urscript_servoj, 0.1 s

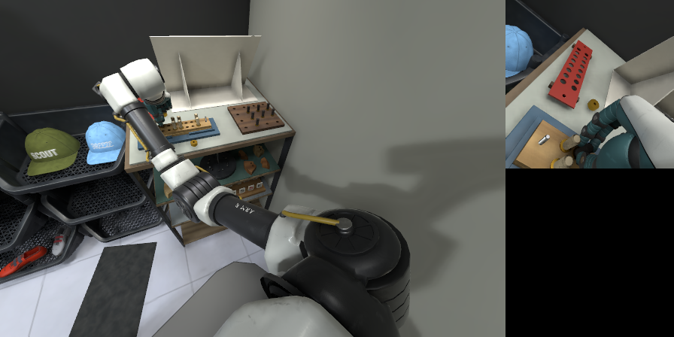R joints 62 -6 74 -20 -91 19, 691 -226 71, 5 -2 -100, 92 -39 6, 4, tips 15 37 125, 24 56 126, 6 57 125, -10 41 60, -22 41 54. Torso joints 244. Base. Head -46 45. Camera 110 -61 456, 40 -51 -76, -71 -70 9
servoj([1.0789, -0.1050, 1.2911, -0.3490, -1.5861, 0.3376])
rq_move(244)
set_thumb([0.015, 0.037, 0.125])
set_index([0.024, 0.056, 0.126])
set_middle([0.006, 0.057, 0.125])
set_ring([-0.010, 0.041, 0.060])
set_little([-0.022, 0.041, 0.054])
set_torso([0.244])
set_base([0.000, 0.000, 0.0000])
set_head([-0.7996, 0.7793])

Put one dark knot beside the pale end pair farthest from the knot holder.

servoj([1.0787, -0.1050, 1.2903, -0.3488, -1.5854, 0.3380])
rq_move(233)
set_thumb([0.015, 0.034, 0.125])
set_index([0.024, 0.059, 0.126])
set_middle([0.007, 0.061, 0.125])
set_little([-0.022, 0.041, 0.055])
set_base([0.000, 0.000, -0.0001])
